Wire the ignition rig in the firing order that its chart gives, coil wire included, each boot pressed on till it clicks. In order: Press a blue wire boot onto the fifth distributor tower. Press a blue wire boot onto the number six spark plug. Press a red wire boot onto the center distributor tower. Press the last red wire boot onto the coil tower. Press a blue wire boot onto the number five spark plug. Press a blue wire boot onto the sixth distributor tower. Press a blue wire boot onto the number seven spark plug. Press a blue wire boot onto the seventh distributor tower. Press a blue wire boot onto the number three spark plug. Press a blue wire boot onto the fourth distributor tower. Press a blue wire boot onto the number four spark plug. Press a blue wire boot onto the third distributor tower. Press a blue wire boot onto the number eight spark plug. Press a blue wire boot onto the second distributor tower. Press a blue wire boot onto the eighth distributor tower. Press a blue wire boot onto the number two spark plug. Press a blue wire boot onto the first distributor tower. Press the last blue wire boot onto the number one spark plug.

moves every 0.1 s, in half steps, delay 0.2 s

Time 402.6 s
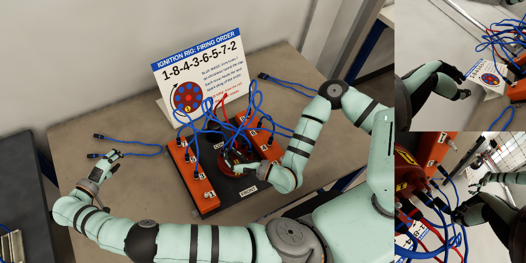C555 R521710376455502589411505455000t514532606i522545606m507544606e598665397 L432703362529566569471575441022t513478605i520443605m505443605e470663291

hold
R503498497
R503500495499500498500
R506502492497500497500
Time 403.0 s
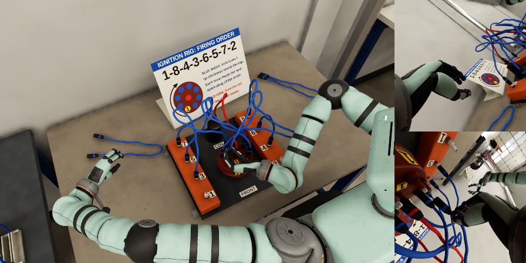C555 R521710376455502589411505455000t514532606i522545606m507544606e598665397 L432703362529566569471575441022t513478605i520443605m505443605e470663291

R506504492497500497500t501523491m497490495
R505506493
R505508496i495487495
R504508499
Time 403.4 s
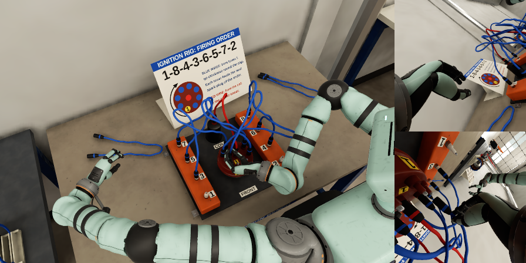C555 R522711374455505589411506455000t513532606i522545606m507544606e597666396 L432703362529566569471575441022t513478605i520443605m505443605e470663291

R503508500
R503506500
R501506502496500495500
R500506503491500492500
